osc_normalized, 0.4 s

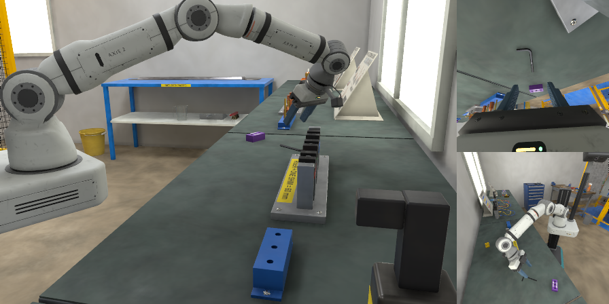R 716 -209 97, 5 59 -81, -100 8 0, 60. Base. Camera -192 -951 323, 63 73 -27, 75 -66 -2

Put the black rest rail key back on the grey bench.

[-0.003, -0.007, 0.106, -0.080, 0.005, -0.014, -0.27, 0.000, 0.000, 0.000]
